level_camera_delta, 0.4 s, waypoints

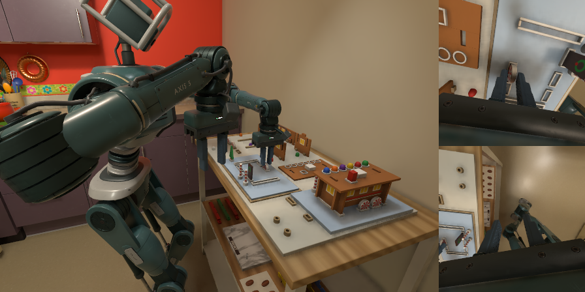R -16 224 451, 0 100 0, -78 0 -63, 40. L 180 385 773, 0 100 0, -95 0 -33, 17. Base. Camera 446, 0 38 92, 100 0 0

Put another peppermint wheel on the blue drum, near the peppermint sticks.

R500500500 L484468539500500500513 B500500500
